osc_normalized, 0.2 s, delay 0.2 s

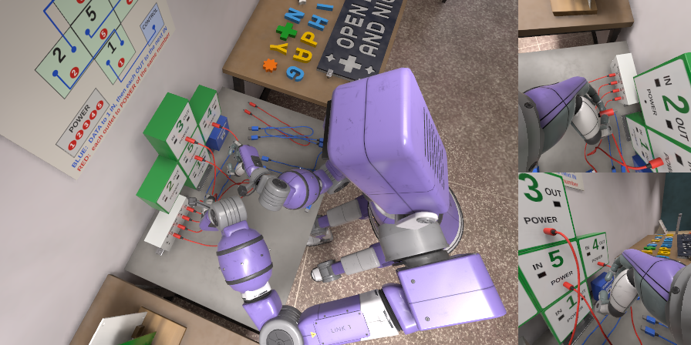R 399 -281 207, 61 -37 -69, -27 -93 26, 12, tips 17 28 106, 18 66 108, 6 44 74, -10 40 66. L 490 -160 202, 7 -78 -62, -41 -59 70, 1, tips 18 -34 106, 19 -56 108, 6 -45 63, -11 -43 56. Base. Camera 384 115 1094, -7 -35 -93, -98 22 -1

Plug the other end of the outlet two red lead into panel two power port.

[0.000, 0.000, 0.000, 0.000, 0.000, 0.000, 0.75, 0.000, 0.000, 0.000, 0.000, 0.000, 0.000, 0.000, 0.000, 0.000, 0.000, 0.000, 0.000, 0.109, -0.077, -0.019, 0.000, 0.000, 0.000, 1.00, 0.000, 0.000, 0.000, 0.000, 0.000, 0.000, 0.000, 0.000, 0.000, 0.000, 0.000, 0.000, 0.000, 0.000, 0.000]
